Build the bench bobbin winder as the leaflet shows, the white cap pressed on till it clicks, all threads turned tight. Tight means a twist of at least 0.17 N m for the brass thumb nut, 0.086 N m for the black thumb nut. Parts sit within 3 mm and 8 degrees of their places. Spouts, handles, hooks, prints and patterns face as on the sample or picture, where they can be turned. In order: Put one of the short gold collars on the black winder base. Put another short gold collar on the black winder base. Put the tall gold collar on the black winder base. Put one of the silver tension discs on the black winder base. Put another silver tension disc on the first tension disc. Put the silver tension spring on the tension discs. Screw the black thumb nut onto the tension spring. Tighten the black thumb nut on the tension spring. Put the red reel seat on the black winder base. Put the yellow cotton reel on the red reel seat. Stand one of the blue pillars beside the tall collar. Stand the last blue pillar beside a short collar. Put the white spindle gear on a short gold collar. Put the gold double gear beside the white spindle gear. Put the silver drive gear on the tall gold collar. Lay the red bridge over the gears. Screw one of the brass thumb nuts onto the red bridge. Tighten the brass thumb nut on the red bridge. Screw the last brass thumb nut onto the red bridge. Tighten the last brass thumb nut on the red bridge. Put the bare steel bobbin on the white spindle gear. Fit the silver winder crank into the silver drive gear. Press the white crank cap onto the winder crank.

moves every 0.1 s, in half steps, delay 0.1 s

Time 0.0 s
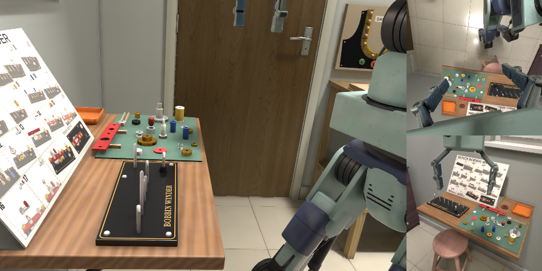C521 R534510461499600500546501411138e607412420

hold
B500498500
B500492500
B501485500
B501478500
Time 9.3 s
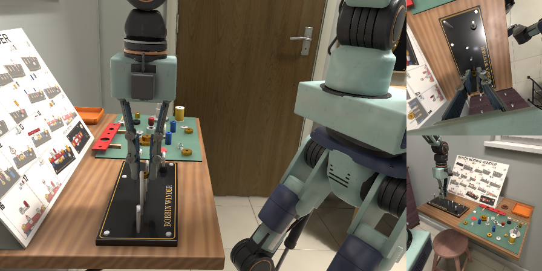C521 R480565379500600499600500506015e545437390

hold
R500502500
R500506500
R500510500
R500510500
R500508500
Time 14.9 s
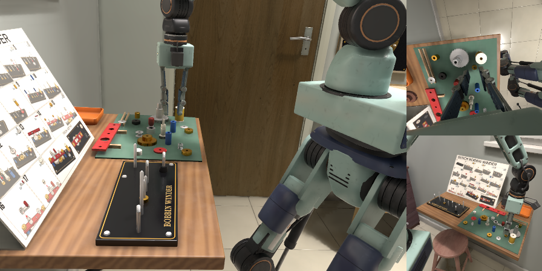C521 R485572490500600499598500521028e527437446

R500512500502500500500
hold
hold
hold
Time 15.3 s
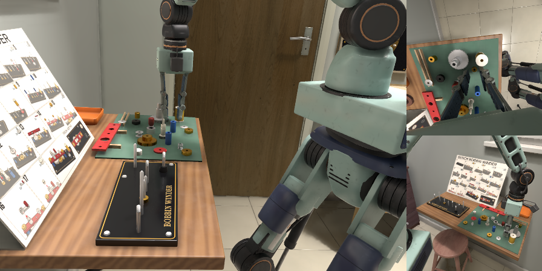C521 R484574490500600500598500522028e525439447

R502512500
R504524499
R502524502e488514502
R500516500e490510500
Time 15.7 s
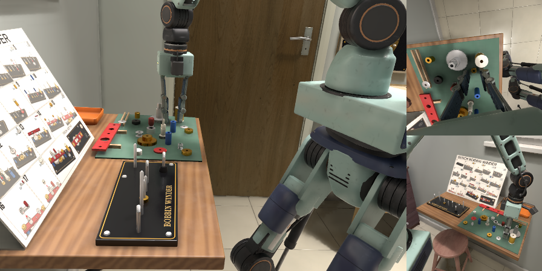C521 R485578490500600500598500521028e525440448

R500508498e496504501
hold
hold
R500500500500500500482
hold
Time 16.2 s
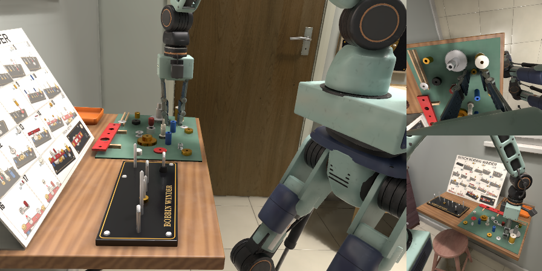C521 R485579490500600500598500521028e523442448

hold
hold
hold
hold
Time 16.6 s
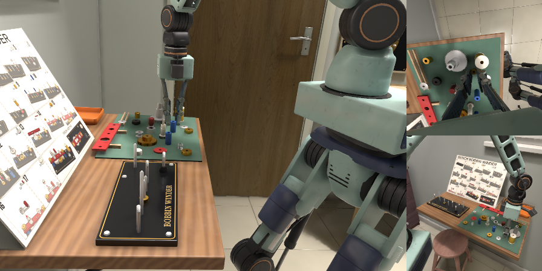C521 R485579490500600500598500522015e523442448

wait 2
R500486500
R500470498
R500444488500502500500
R498426472
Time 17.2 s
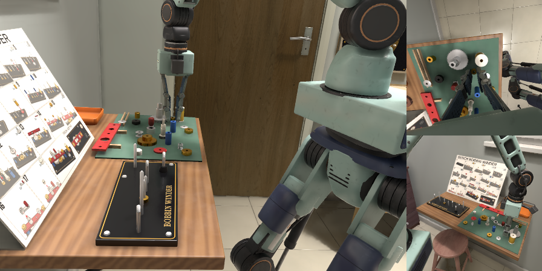C521 R485574489500600500598500521015e525440447

R497426444500504500500
R496442419500504498500e537464440
R494466401500504498500e528474437
R493486395500504498500e523482442
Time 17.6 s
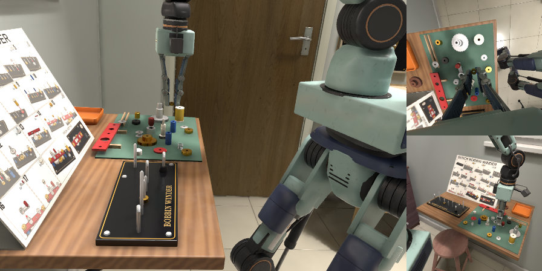C521 R484560476499600501598501519015e534430437

R492496391500504498500e520488447
R494498389498504500500e518492449
R494500389498504500500
R492500391500504500500
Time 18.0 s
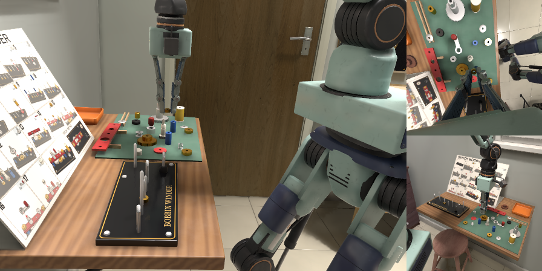C521 R483559451500600500599500516015e539427425

R492500391500504500500
R492500389498504500500
R492500391498504500500
R493500393498504498500
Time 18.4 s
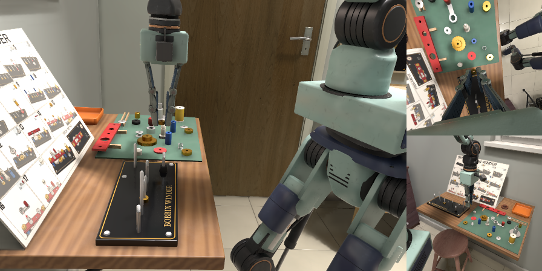C521 R482559427499600500599500512015e543427414

R493502393500504500500e510512449
R493504393500504500500e510514447
R492508391498504500500e506518450
R494514399498504500500
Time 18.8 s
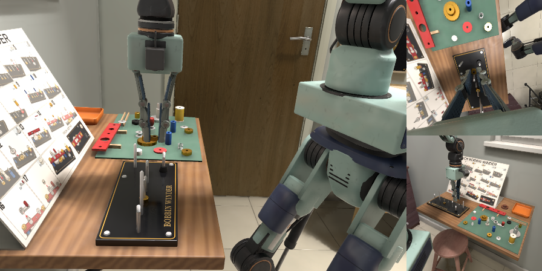C521 R480559403500600501600500509015e545429403

R496526417
R496534442498502500500
R498532468498502500500
R498524488
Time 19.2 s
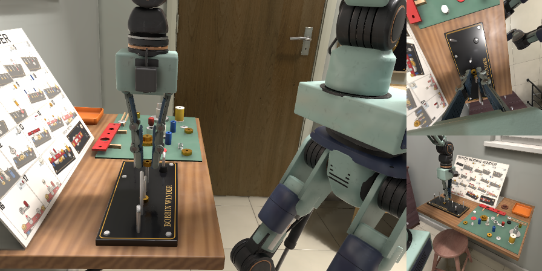C521 R480565387500600500600500507015e544435394

R500512498
hold
hold
hold
hold
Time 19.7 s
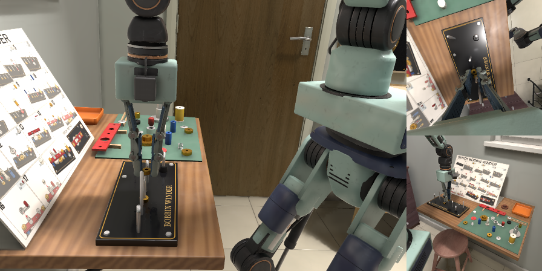C521 R480568386500600500600500507015e543437393

R498502498
hold
R500506500
R500508500
R500510500500502500500
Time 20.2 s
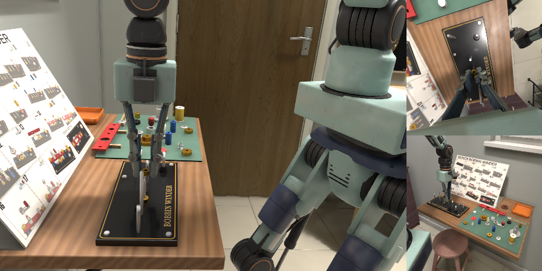C521 R479568386500600500600500507015e542437393

R500510500
R500510500
R500510500
R500510500
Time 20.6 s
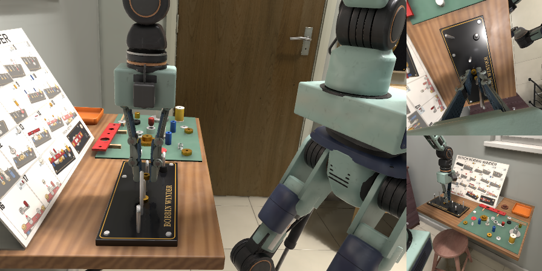C521 R479571386500600500600500506015e541438392

R500510500
R500510500
R500510500
R500510500
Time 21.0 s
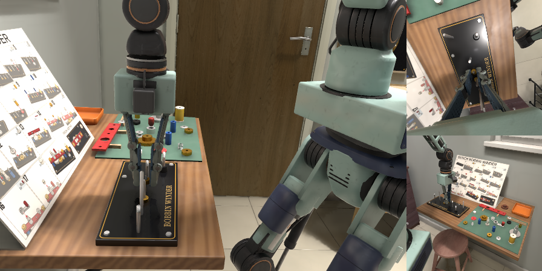C521 R479573386500600500600500506015e540439392

R500510500
R500510500
R500510502
R500510500
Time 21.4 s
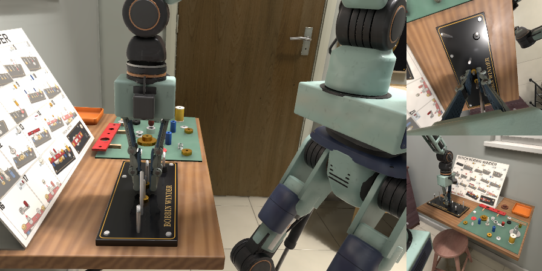C521 R479575386500600500600500506015e539440391

R500508500
R500506500
hold
hold
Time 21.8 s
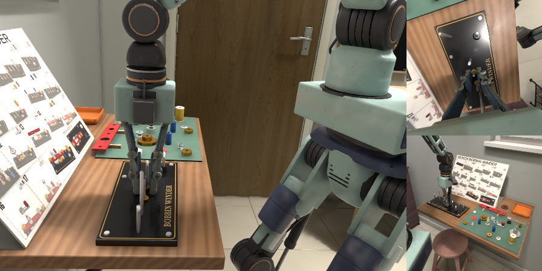C521 R479577386500600500600500506015e538441391

hold
R500500500500500500513
hold
hold
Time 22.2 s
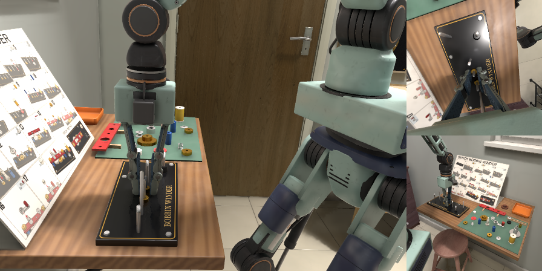C521 R479577386500600500600500506022e538441391

hold
R500492500
R500480500
R500462500
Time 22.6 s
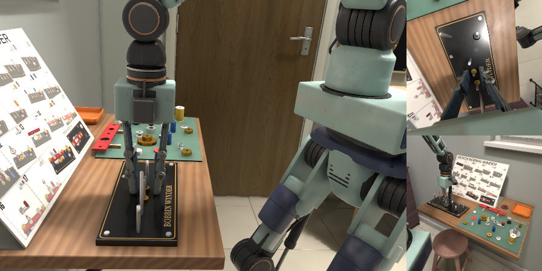C521 R479576386500600500600500506028e538441391

R500442502500502500500e531474504
R497436517500510500500e530470508
R493446538500520500500e518474521
R485460568502526500500e506480527
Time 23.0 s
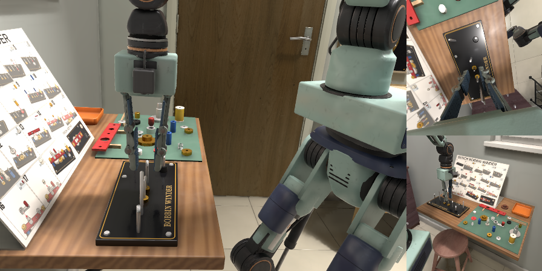C521 R479564389499600500600501501028e544435393

R484474591502532498500e492488532
R482488602500534500500e482496532
R480496606500534500500
R480500604500534500500
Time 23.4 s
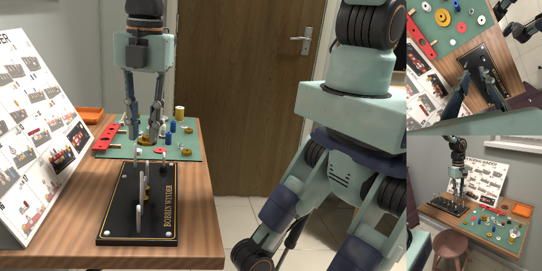C521 R475559409500600500597500477028e543432400

R479500606500534500500
R480500604500534500500
R481500608502536500500e467516527
R480500606502536500500e465520527
